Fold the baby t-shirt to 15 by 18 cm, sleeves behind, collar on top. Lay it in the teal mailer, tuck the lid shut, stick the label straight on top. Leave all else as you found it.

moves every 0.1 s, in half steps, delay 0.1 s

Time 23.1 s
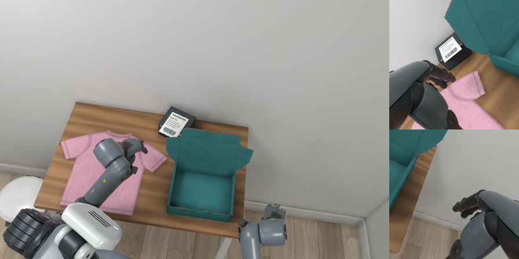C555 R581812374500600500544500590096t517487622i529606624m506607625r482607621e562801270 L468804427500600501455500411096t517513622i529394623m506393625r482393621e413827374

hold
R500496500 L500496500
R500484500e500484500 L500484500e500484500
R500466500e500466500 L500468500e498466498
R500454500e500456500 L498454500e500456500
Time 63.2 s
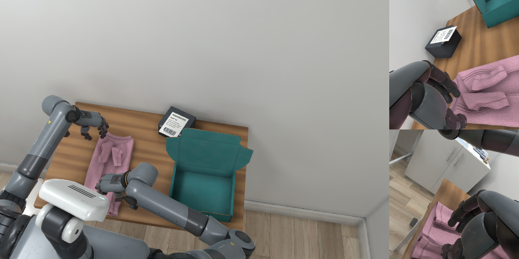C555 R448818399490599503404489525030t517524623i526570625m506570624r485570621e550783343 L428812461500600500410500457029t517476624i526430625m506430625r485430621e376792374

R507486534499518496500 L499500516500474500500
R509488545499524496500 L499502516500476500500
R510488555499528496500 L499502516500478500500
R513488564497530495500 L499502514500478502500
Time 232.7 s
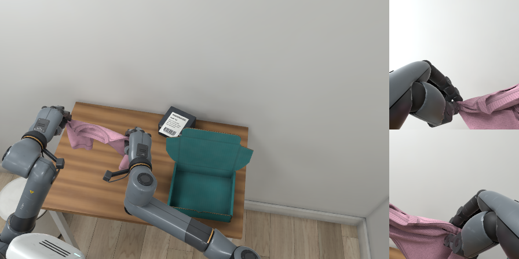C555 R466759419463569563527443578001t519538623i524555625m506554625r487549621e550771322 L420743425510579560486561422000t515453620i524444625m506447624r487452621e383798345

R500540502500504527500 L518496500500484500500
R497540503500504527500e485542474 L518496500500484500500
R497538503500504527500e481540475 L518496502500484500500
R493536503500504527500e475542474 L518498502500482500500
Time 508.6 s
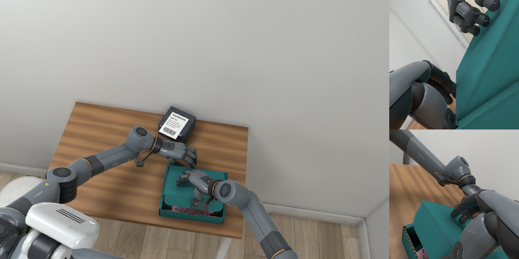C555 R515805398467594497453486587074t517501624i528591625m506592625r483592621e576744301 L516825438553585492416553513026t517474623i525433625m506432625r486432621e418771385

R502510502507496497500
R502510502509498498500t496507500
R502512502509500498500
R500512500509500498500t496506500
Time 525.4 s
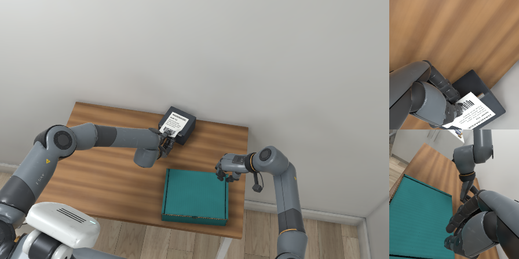C555 R548796409494600503410493543005t517536624i524558624m506558625r486558621e574747314 L496816468546509589505400507000t517459623i524448625m506447624r487453621e420731396

L503482507475500511500
L503482507477502511500
L502482509479502512500
R500500500 L502484509479500510500
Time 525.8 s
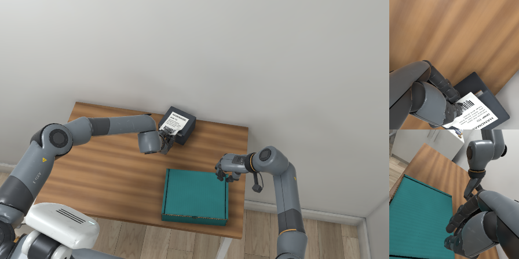C555 R547796409494600503410493543005t517536624i524558624m506558625r486558621e574747314 L496813469544526586512403523000t516459623i524449625m506447624r487453621e417732396

L505482507482500508500
L503482503484500509500
L502488500491500504500
Lt505476489m500508496
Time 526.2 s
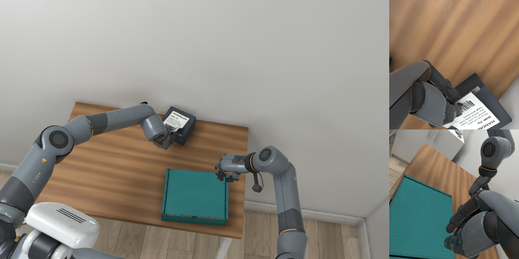C555 R547796409494600503410493543005t517536624i524558624m506558625r486558621e574747314 L497809470542542581520409537000t516459623i524449625m506447624r487453621e419735396

L500500502500500500500
hold
hold
L500490500
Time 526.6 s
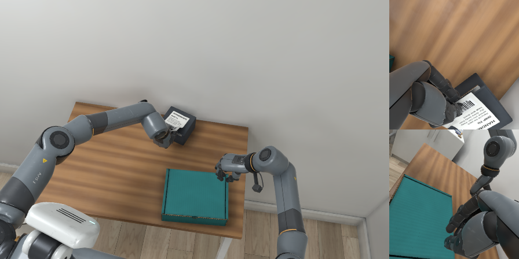C555 R547796409494600503410493543005t517536624i524558624m506558625r486558621e574747314 L497809470542543580520410538000t516459623i524449625m506447624r487453621e419735396

L500482502
L501480504502500498500
L502482502
L500482500
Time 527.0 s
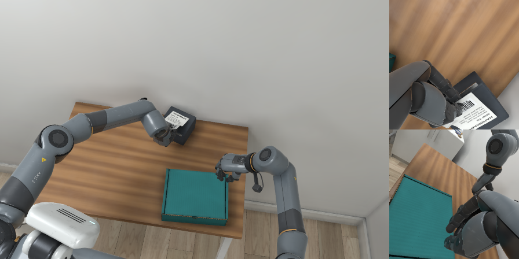C555 R548796409494600503410493543005t517536624i524558624m506558625r486558621e574747314 L497806471542542581520409537000t516459623i524449625m506447624r487453621e418733396

L500480500i499518491
L500480498502500498500
L499482496504498499500
L497484493504498499500
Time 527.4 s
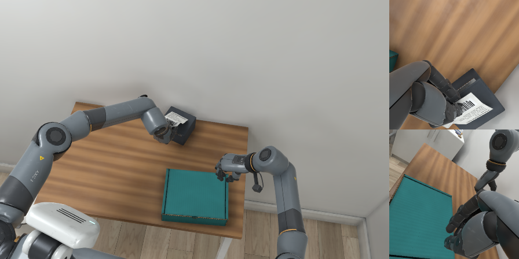C555 R548796409494600503410493543005t517536624i524558624m506558625r486558621e574747314 L497802471542540581519408536000t516459623i524449625m506447624r487453621e417729396

L498484489505498497500
L497482485505498497500e492470500
L494484480504498499500e492466498
L494484478502498498500
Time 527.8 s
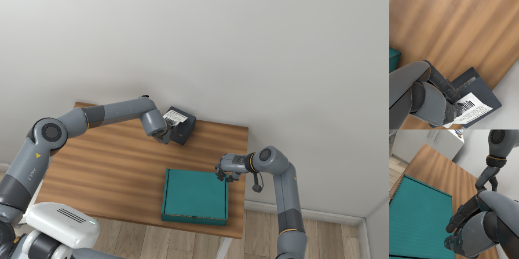C555 R547796409494600503410493543005t517536624i524558624m506558625r486558621e574747314 L497798468541537583517407533000t516459623i524449625m506447624r487453621e415725397

L494484480502498498500
L496490489502498498500
hold
hold
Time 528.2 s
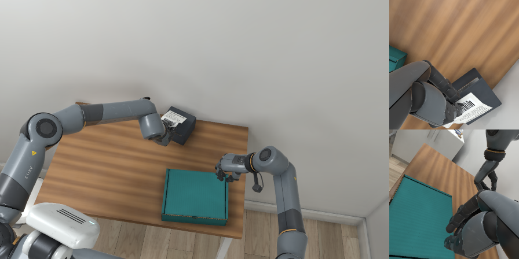C555 R547796409494600503410493543005t517536624i524558624m506558625r486558621e574747314 L496795465541534585515406531000t516459623i524449625m506447624r487453621e413720396

hold
L500500492
L499498485500498500500
L499494484500496500500
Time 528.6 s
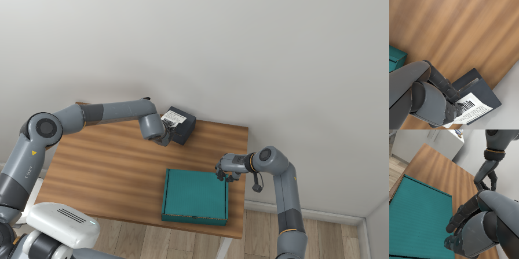C555 R547796409494600503410493543005t517536624i524558624m506558625r486558621e574747314 L496795464540534585515406531000t516459623i524449625m506447624r487453621e413719396

L500494482500496500500t505477490i498519491
L500496482500496500500
L500498480500496502500
L501496476500496502500
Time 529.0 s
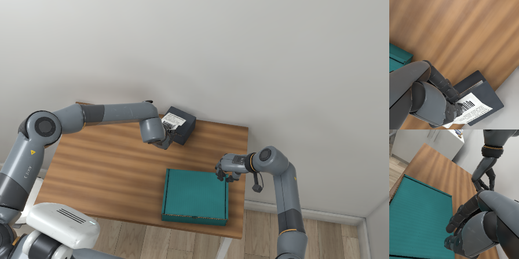C555 R548796409494600503410493543005t517536624i524558624m506558625r486558621e574747314 L496795460538534586514406531000t516459623i524449625m506447624r487453621e413717396

L504496472500496500500
L504498472500496500500
L504498470500496500500
L505498468500494500500
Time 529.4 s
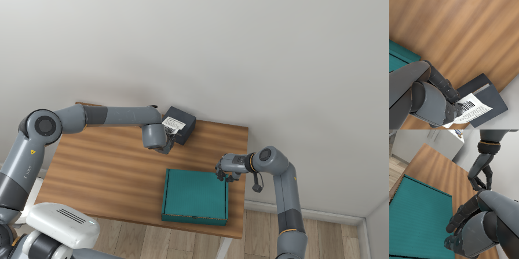C555 R547796409494600503410493543005t517536624i524558624m506558625r486558621e574747314 L496794454535534587514406532000t516459623i524449625m506447624r487453621e415713394

L505498468500494500500
L508498465500494500500
L508498463500494500500
L509498461500494500500
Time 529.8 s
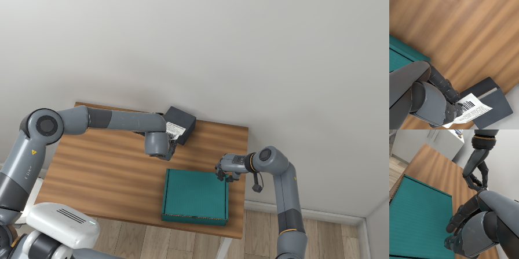C555 R547796409494600503410493543005t517536624i524558624m506558625r486558621e574747314 L497794447532534588512406532000t516459623i524449625m506447624r487453621e417710393

L509500461498494500500
L513500458498494502500
L518500453498492502500
L522502447498490500500
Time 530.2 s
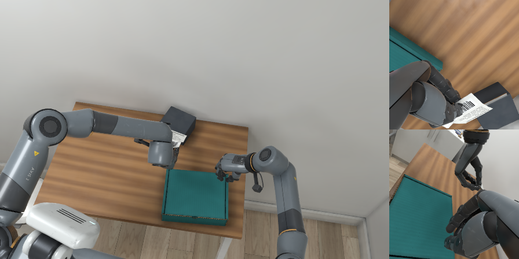C555 R547796409494600503410493543005t517536624i524558624m506558625r486558621e574747314 L499794438528535589511406533000t516459623i524449625m506447624r487453621e420708392

L524504446500492500500
L528504447500492502500
L530504445498492502500
L530504445498492500500
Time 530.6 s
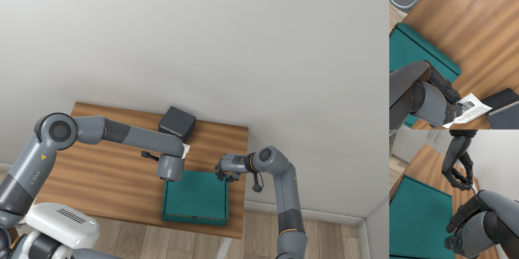C555 R547796409494600503410493543005t517536624i524558624m506558625r486558621e574747314 L505795425521536591509407535000t516459623i524449625m506447624r487453621e430708387

L529506449498492500500e542500478
L529506453498492500500e542504478
L528506457498492500500
L525506462498492500500
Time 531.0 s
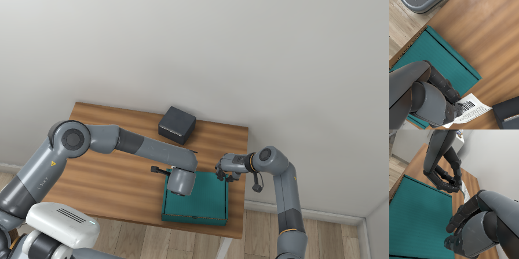C555 R548796409494600503410493543005t517536624i524558624m506558625r486558621e574747314 L511796415516537591507407537000t516459623i524449625m506447624r487453621e437708384

L524506466498494500500
L521506470500496500500
L520508472500496500500t506477490i498519490
L518508475498496500500
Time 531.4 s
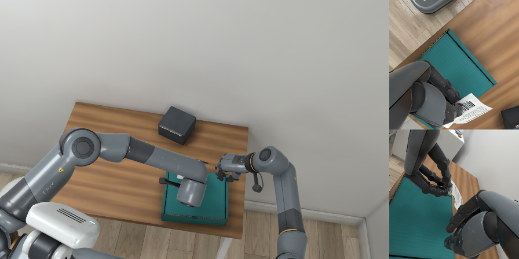C555 R547796409494600503410493543005t517536624i524558624m506558625r486558621e574747314 L516797408511538592505408538000t516459623i524449625m506447624r487453621e443711380

L517508477
L517510479498498500500
L514510481
L514510483498498502500
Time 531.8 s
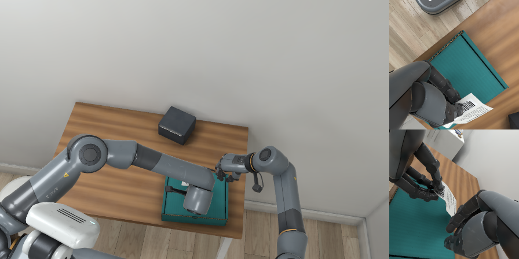C555 R547796409494600503410493543005t517536624i524558624m506558625r486558621e574747314 L520799402509539592504408539000t517459623i524449624m506447624r487453621e447714377

L514508485e511522496
L513508488498498500500e508524500
L510508490e509520498
L510508492500498500500e509520496
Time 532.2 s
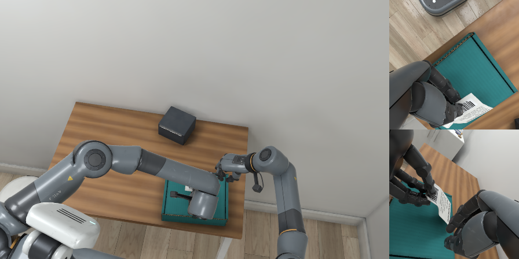C555 R548796409494600503410493543005t517536624i524558624m506558625r486558621e574747314 L523801399507541591504409541000t517459623i524449624m506447624r487453621e450718376

L508506492500498500500e502520500
Le502510500
hold
hold
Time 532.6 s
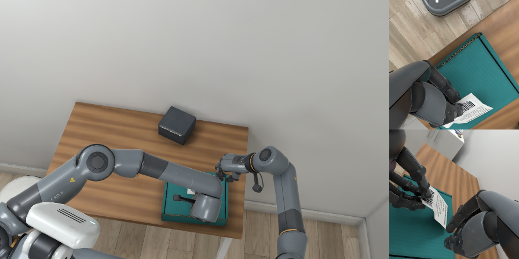C555 R548796409494600503410493543005t517536624i524558624m506558625r486558621e574747314 L525803397506541591503409541000t517459623i524449624m506447624r487453621e451721376

hold
L500504500500498498500
L498508500499498494500e494510509
L496508499500500492500e484512517
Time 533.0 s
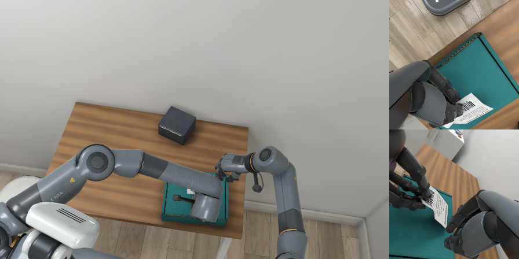C555 R548796409494600503410493543005t517536624i524558624m506558625r486558621e574747314 L525803397506541591502409541000t517459623i524449624m506447624r487453621e450722377

L496506501500500492500e489510514
L498508502499500494500e492506508
L498508502499498494500e492502507
L498506500e492506507
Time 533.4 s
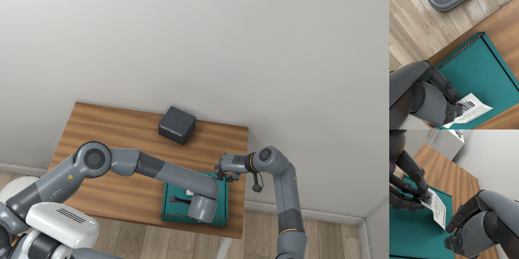C555 R547796409494600503410493543005t517536624i524558624m506558625r486558621e574747314 L524805398508541591496409541000t517459623i524449624m506447624r487453621e448723379

L500506500e495512505
L500506500e497514503
L500504498e497514503
L500504500
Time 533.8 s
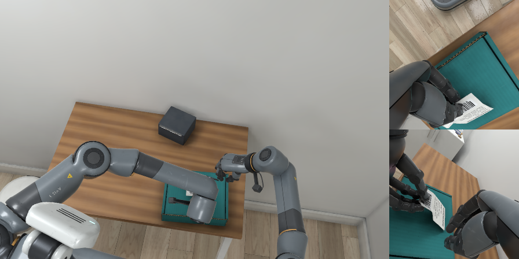C555 R547796409494600503410493543005t517536624i524558624m506558625r486558621e574747314 L524806398508541591495409541000t517459623i524449624m506447624r487453621e448726380

hold
hold
hold
R493502503498498500500 L498502498
